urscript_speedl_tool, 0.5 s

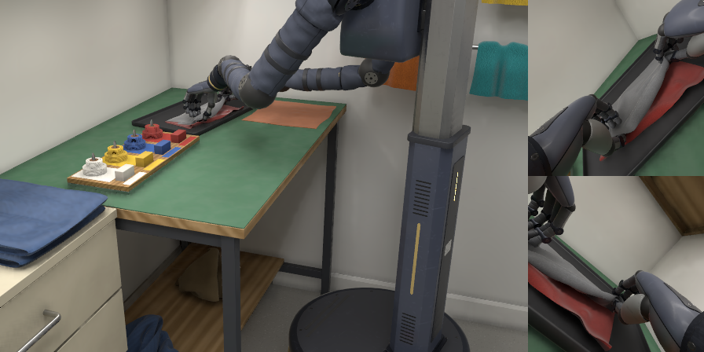R -132 564 2065, -56 77 30, -73 -63 25, 0, tips 16 52 119, 22 61 126, 3 55 124, -12 51 122, -27 53 109. L -197 563 1886, -18 98 9, 73 19 -66, 19, tips 15 -30 124, 21 -64 125, 4 -64 125, -13 -64 122, -28 -66 109. Base. Camera 596, 0 38 93, 100 0 0

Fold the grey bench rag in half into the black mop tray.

speedl(in_tool([0.000, 0.000, 0.000, 0.00, 0.00, 0.00]), a=5) # right
rq_move(255) # right
set_thumb([0.000, 0.000, 0.000]) # right
set_index([0.000, 0.000, 0.000]) # right
set_middle([0.000, 0.000, 0.000]) # right
set_ring([0.000, 0.000, 0.000]) # right
set_little([0.000, 0.000, 0.000]) # right
speedl(in_tool([0.001, -0.006, 0.001, 0.00, 0.00, 0.00]), a=5) # left
rq_move(230) # left
set_thumb([0.000, -0.009, 0.000]) # left
set_index([0.000, 0.011, 0.000]) # left
set_middle([0.000, 0.012, 0.000]) # left
set_ring([0.000, 0.016, 0.000]) # left
set_little([-0.002, 0.019, 0.000]) # left
set_base([0.000, 0.000, 0.000])
